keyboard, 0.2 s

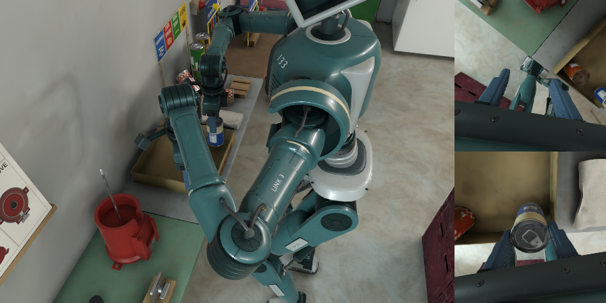R -63 780 902, -1 100 0, 12 0 99, 53. L -109 647 575, -1 100 0, -17 0 99, 61. Base. Camera 1692, -2 71 70, 100 3 0

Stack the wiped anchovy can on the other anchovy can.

R> a9 r28 w16 e3 x11
